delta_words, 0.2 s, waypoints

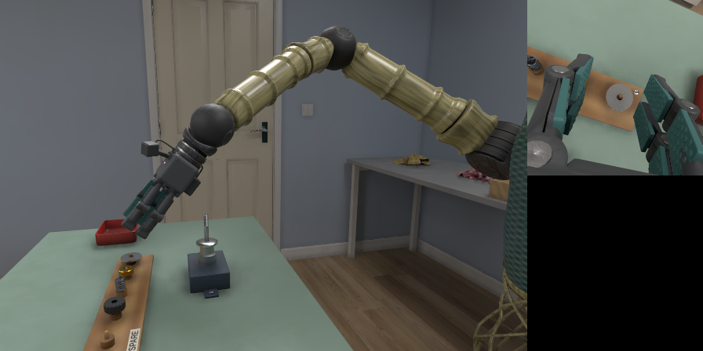R -241 208 623, -61 77 -20, -33 -1 94, 53. Camera 313, 0 19 98, 100 0 0

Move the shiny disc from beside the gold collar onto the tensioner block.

R left 20 down 30 away 10 tipaway 0
